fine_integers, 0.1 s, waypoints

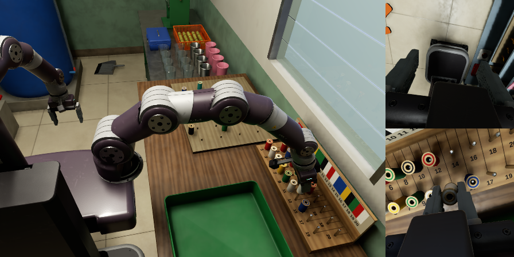R -30 -776 121, -5 -33 -94, -99 15 0, 25. L 514 51 55, 0 0 -100, 0 -100 0, 94. Base. Camera -461 -263 862, 71 -18 -68, -21 -98 5
-2957,-77631,12070,18652,-21752,3292,2498,51400,5100,5506,-31411,5,8,9400,0,0,0

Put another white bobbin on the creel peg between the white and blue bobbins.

-2944,-77637,11638,18650,-21748,3296,2111,51385,5081,5517,-31419,5,3,9400,35,-3,0
